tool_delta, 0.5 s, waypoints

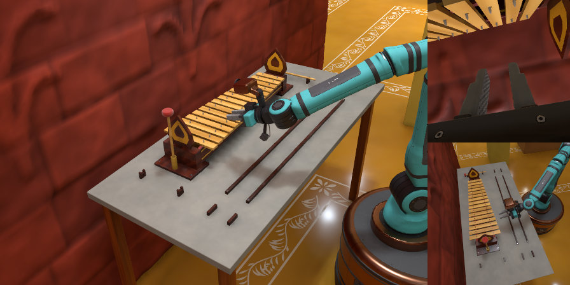R 26 839 1415, -77 31 56, -59 0 -81, 26. Base. Camera 1800, -3 56 83, 100 5 0

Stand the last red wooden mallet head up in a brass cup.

R499302480500538500500 B500500500
